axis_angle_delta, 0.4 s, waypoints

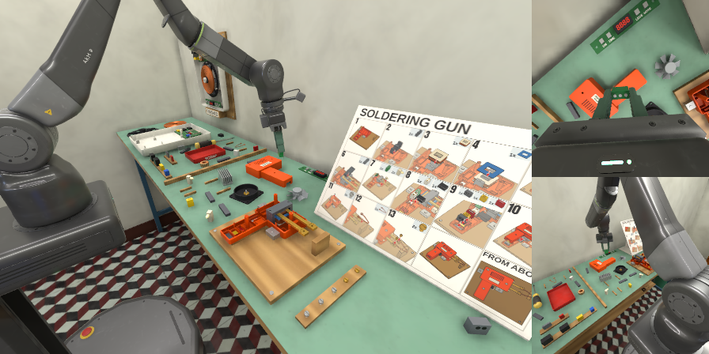R 664 -120 118, 12 -7 -99, -50 -87 0, 29. Base. Camera 191 -701 402, 51 72 -47, 80 -60 -5

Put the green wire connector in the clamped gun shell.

position: -9.0 -7.6 0.0; rotation: 0.00 0.01 -1.00 24.1; gripper: 0.0
base: 0.0 0.0 0.0
